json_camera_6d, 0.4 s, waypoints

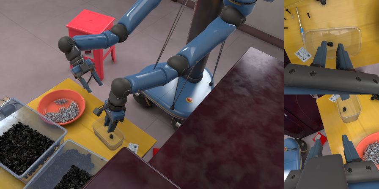R -218 -36 1188, 53 83 16, -75 54 -38, 50. L -139 136 1100, -27 72 63, -48 -67 56, 26. Camera 1522, 9 -68 -73
{"right": {"position": [-0.218, -0.036, 1.188], "rotation": [0.406, -0.082, -0.910, -0.747, 0.544, -0.382], "gripper": 0.050}, "left": {"position": [-0.139, 0.136, 1.100], "rotation": [-0.831, 0.154, -0.534, -0.485, -0.672, 0.560], "gripper": 0.026}}

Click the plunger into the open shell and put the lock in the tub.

{"right": {"position": [-0.218, -0.035, 1.188], "rotation": [0.406, -0.081, -0.910, -0.747, 0.544, -0.382], "gripper": 0.050}, "left": {"position": [-0.139, 0.132, 1.095], "rotation": [-0.833, 0.157, -0.531, -0.484, -0.673, 0.560], "gripper": 0.053}}
